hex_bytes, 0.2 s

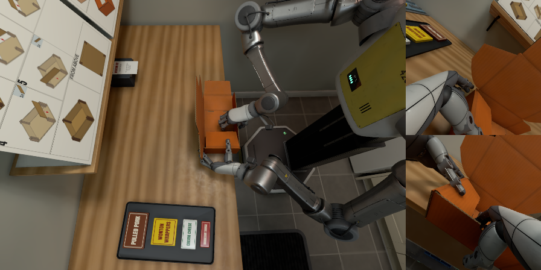R 159 798 330, -2 100 -1, -100 -2 -1, 63, tips 12 13 134, 25 93 135, 7 90 134, -11 90 131. L 66 737 218, -25 36 90, 89 -27 36, 104, tips 9 10 133, 25 -111 135, 6 -110 135, -12 -107 132. Base. Camera 814, 3 94 34, 100 -3 0

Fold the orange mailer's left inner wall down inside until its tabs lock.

8017F081A6B580780E6858008008008008008008008008008008008007F07E97EF8C981B6FD1778008008007FE83380180082E8008097ED7F9800800800
